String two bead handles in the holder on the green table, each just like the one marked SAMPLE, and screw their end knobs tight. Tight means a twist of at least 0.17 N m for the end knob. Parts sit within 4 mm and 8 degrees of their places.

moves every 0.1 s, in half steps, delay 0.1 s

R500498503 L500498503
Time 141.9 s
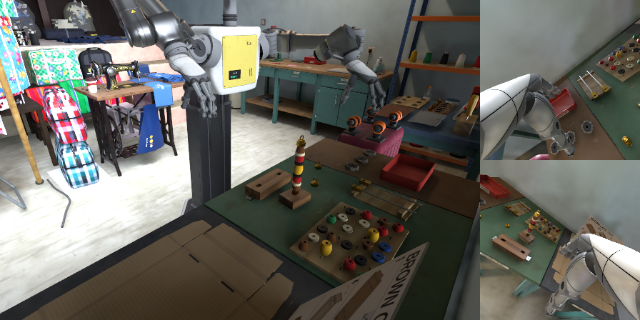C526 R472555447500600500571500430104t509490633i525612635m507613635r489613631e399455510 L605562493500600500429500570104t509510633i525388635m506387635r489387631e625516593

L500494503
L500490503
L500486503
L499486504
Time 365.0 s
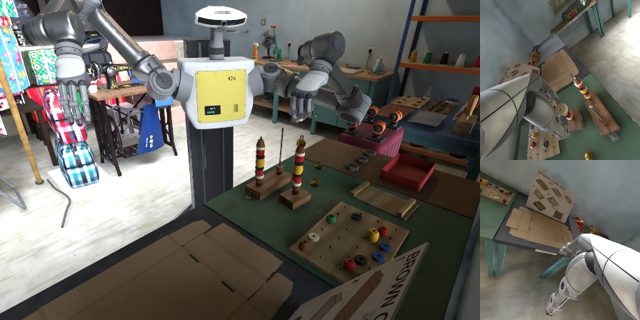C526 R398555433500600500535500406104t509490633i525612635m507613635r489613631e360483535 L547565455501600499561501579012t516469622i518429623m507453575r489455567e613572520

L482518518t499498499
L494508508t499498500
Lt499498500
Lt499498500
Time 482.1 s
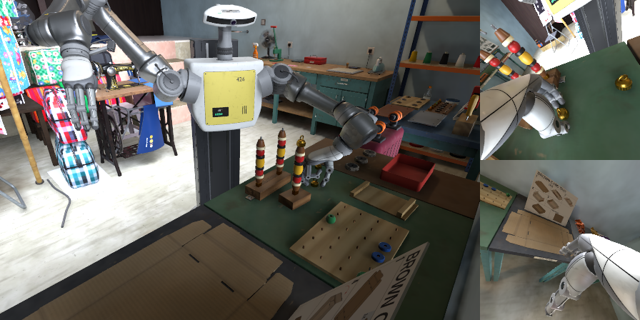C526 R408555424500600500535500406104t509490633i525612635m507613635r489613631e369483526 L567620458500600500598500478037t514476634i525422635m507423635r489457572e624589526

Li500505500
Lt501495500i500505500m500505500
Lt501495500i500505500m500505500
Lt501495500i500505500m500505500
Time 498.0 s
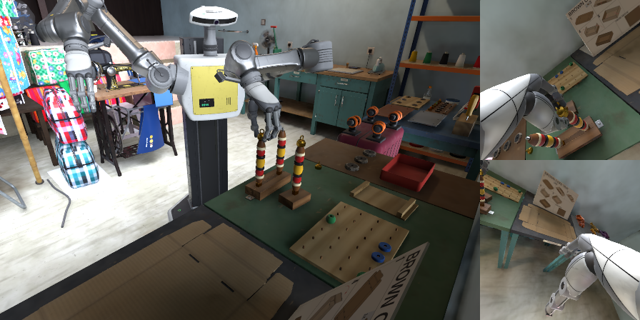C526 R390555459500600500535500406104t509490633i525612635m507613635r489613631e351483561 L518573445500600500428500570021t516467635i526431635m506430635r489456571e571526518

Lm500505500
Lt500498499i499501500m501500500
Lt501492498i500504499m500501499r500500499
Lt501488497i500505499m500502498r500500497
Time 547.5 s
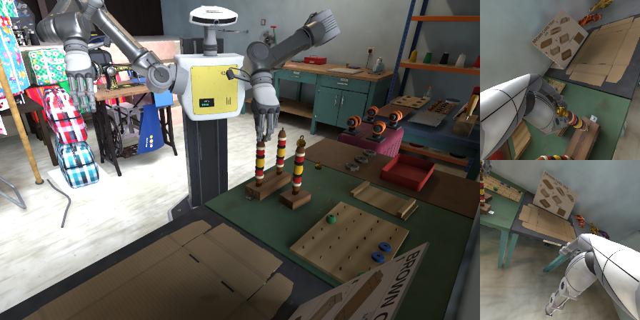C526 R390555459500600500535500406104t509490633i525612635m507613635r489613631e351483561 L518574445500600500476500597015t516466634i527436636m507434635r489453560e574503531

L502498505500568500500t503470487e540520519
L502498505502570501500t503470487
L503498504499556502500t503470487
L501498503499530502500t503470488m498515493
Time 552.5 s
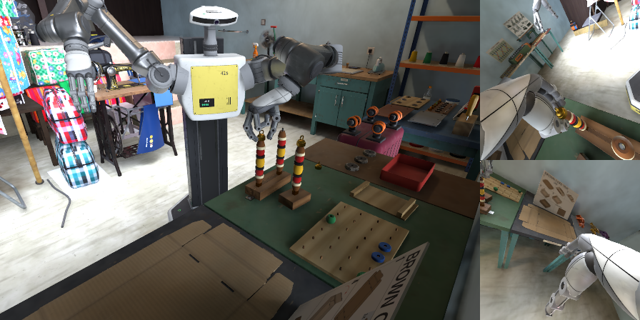C526 R390555459500600500535500406104t509490633i525612635m507613635r489613631e351483561 L518574445500600500598500518028t515472634i526426636m506429635r488454563e582529525

L501498503500482500500e508490511
L501498503500466500500i500501500r501502504
L501498503499448502500r500501502e523464531
L501498503499450502500
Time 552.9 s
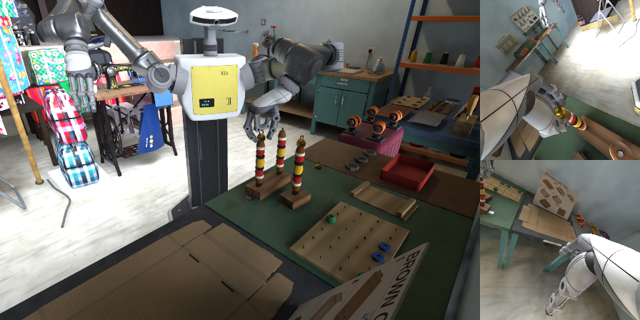C526 R390555459500600500535500406104t509490633i525612635m507613635r489613631e351483561 L518574445501600501595499530029t515472634i526427636m507428636r489456570e584526527

L500496504497472501500
hold
hold
hold
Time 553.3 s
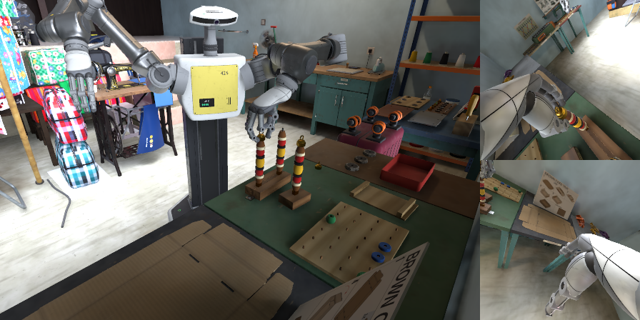C526 R390555459500600500535500406104t509490633i525612635m507613635r489613631e351483561 L518574445500600500586500551028t515472634i526427635m507428636r489456571e586521531

L501498503
L500498500
L500500500
hold
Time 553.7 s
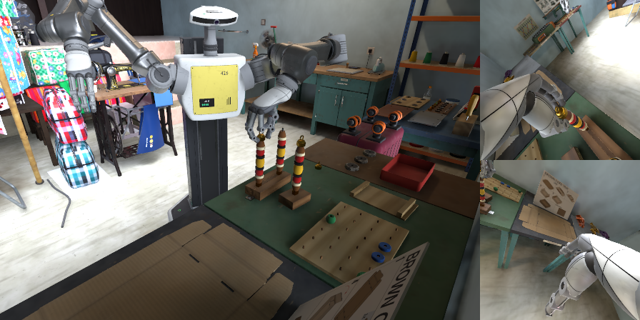C526 R390555459500600500535500406104t509490633i525612635m507613635r489613631e351483561 L518574445500600500586500551028t515472634i526427635m507428636r489456571e586521531

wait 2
Lt500499500i500502500m500502500
Lt501496500i500505500m500506500
hold
Lt501496501i500505500m500506500
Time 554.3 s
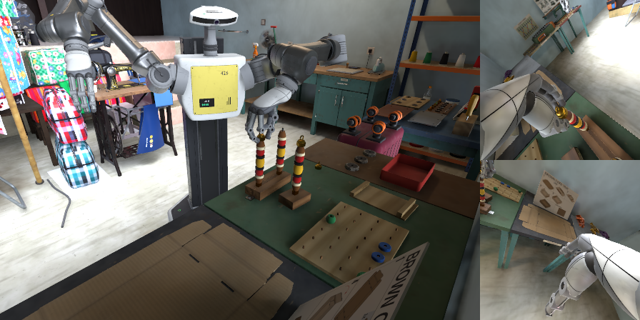C526 R390555459500600500535500406104t509490633i525612635m507613635r489613631e351483561 L518574445500600500586500551027t515471634i526428635m507429636r489456571e586522531

Lt501497501i500505500m500503500
Lt500501500i500505500m500501499
Lt500497499i500501500m500502499
Lt502485496i499505498m499507497r500500499
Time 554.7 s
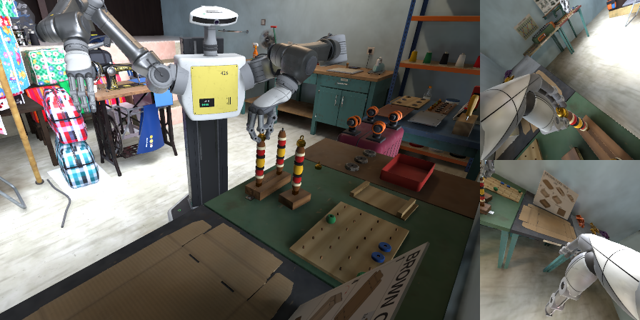C526 R390555459500600500535500406104t509490633i525612635m507613635r489613631e351483561 L518574445500600500586500551019t515469635i526434636m507433636r489456571e586522531

Lt503473491i498510496m499512495r500500497
Lt503475492
Lt502477492i498511496m500512495r500500497
Lt502477492r500500497
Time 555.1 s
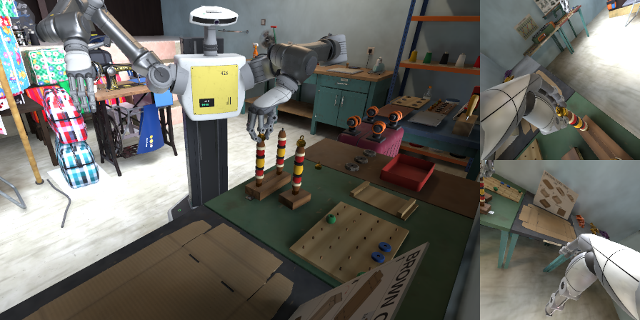C526 R390555459500600500535500406104t509490633i525612635m507613635r489613631e351483561 L518574445500600500586500551016t516466634i526434635m506434635r489456569e586522531

Lt502477492r500500497
Lt502477492r500500497
Lt502476492r500499497
Lt502476492i497512496m499512495r500499497
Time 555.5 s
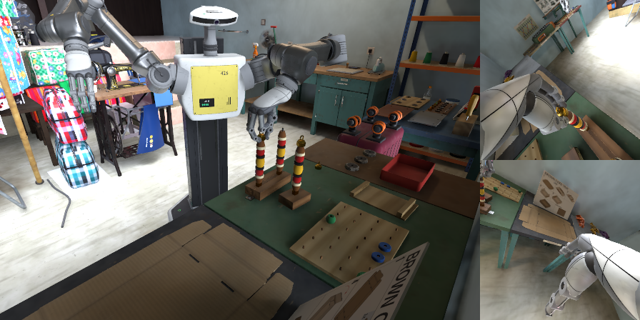C526 R390555459500600500535500406104t509490633i525612635m507613635r489613631e351483561 L518574445500600500586500551016t516466634i526435635m507435635r489456565e586522531

Lt502475491r500499497
Lt502475491m499513495
Lt502475491r500499498
Lt501481494i499510497m500510496r500499499
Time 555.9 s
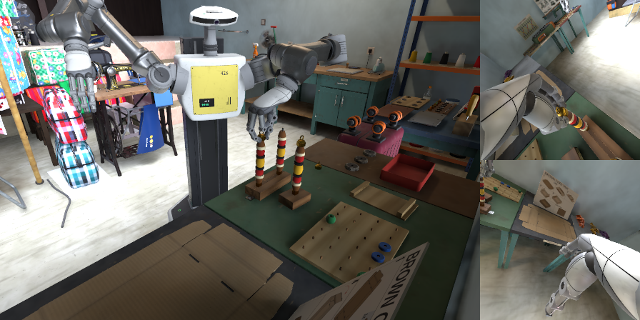C526 R390555459500600500535500406104t509490633i525612635m507613635r489613631e351483561 L518574445500600500586500551016t516466634i525434635m506435635r489455561e586522531

Lt500493498i500503499m500503498r500500501
Lt500501500i500499500m500499500
Lr500501501
Li499499500m500499500
Lt500501500i500499500
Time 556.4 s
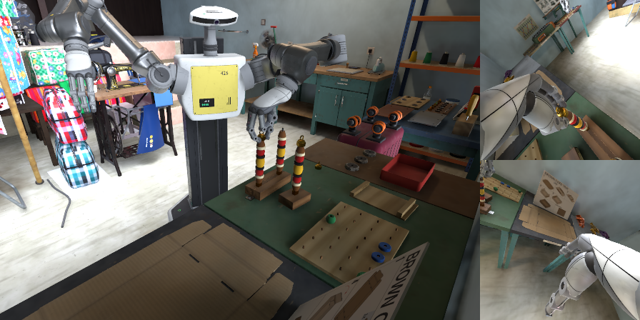C526 R390555459500600500535500406104t509490633i525612635m507613635r489613631e351483561 L518574445500600500586500551019t515468634i526433636m507433636r489455562e586522531

Lt500502500i500497500m500497500
Lt499505500i500494500m500493500r500501503
Lt499504500i500495500r500501506
Lt500501500i500497500m500497500r500501506
Lr500500506
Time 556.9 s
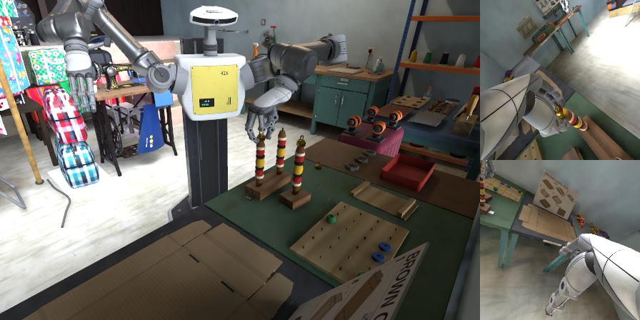C526 R390555459500600500535500406104t509490633i525612635m507613635r489613631e351483561 L518574445500600500586500551029t515473634i526427636m507427636r489456565e586522531

hold
Lr500500503
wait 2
L500496504
hold
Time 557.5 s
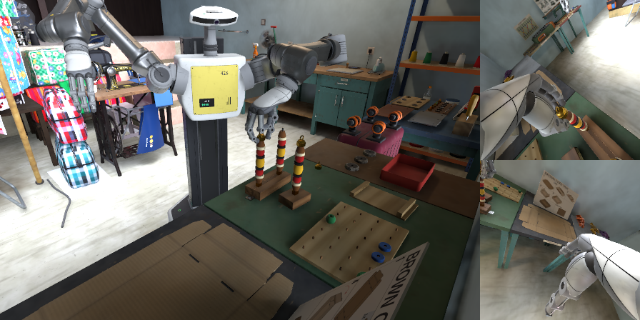C526 R390555459500600500535500406104t509490633i525612635m507613635r489613631e351483561 L518574445500600500586500551029t515472634i526427636m507427636r489457571e586522531

L500496504
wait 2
Lt500498500i500503500m500502500
Lt501494500i500506500m500506500
Li500506500
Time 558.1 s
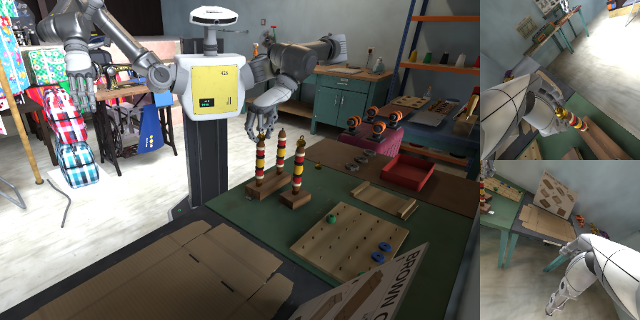C526 R390555459500600500535500406104t509490633i525612635m507613635r489613631e351483561 L518574445500600500586500551028t515471634i526427636m507427636r489457571e586521531

Lt501495500i500506500m500506500
Lt500500499i500506500m500501500
Li500507499
Lt501491498i499504499m500505498
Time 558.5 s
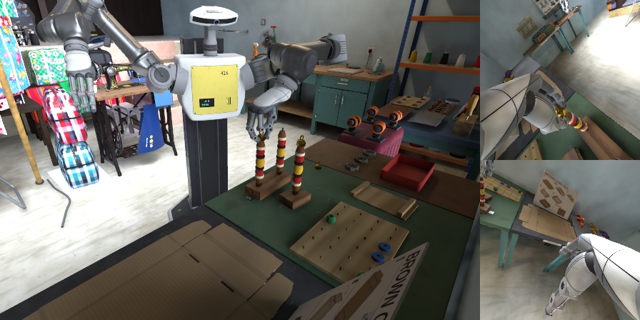C526 R390555459500600500535500406104t509490633i525612635m507613635r489613631e351483561 L518574445500600500586500551019t515468635i526434636m507432636r489457571e586521531

Lt502478494i498507497m500510496r500500497
Lt503476493m500510496
Lt502477492i498510496m500511495r500500497
Lt502476492i498511496m499512495r500500497
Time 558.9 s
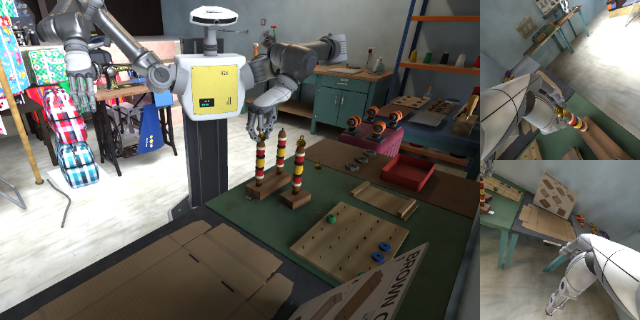C526 R390555459500600500535500406104t509490633i525612635m507613635r489613631e351483561 L518574445500600500586500551016t516466634i525435636m507433636r489456569e586521531

Lt502476491m499513494r500500497
Lt502475491i498512495r500500497
Lt502475491r500499497
Lt502475491m500514494r500499497
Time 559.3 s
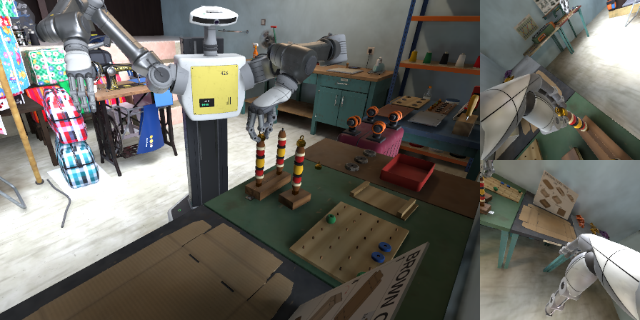C526 R390555459500600500535500406104t509490633i525612635m507613635r489613631e351483561 L518574445500600500586500551016t516466634i525435636m506433636r489456566e586521531

Lt502475491r500499497
Lt502475491r500499497
Lt502479493i498509497m499511495
Lt501492498i499503499m499504498r500500501
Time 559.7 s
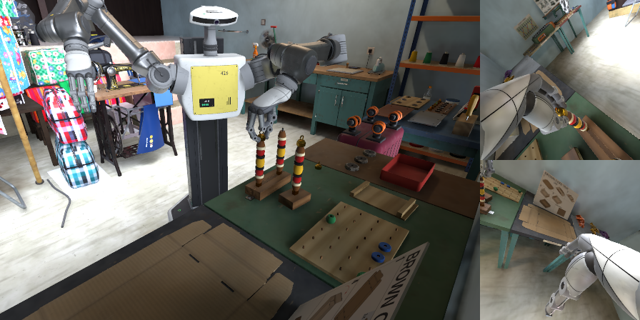C526 R390555459500600500535500406104t509490633i525612635m507613635r489613631e351483561 L518574445500600500586500551015t516466634i526436635m507433636r489455562e586521531

Lt500501500i500499500m499500500
Lm500499500
Lt500501500
Li500499500m501499500
Lt500502500i500497500m501498500
Lt499504500i500493500m500495500r500501502
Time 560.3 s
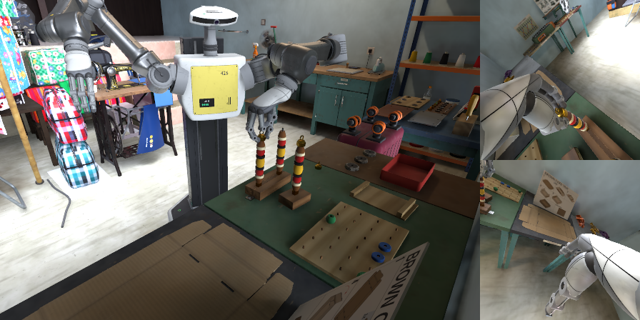C526 R390555459500600500535500406104t509490633i525612635m507613635r489613631e351483561 L518574445500600500586500551020t515468634i526434635m507431636r489455563e586521531

Lm500496499r500501505
Lt500502500i500497500r500501506
Lm500500499r500500506
Lm500501500r500500504
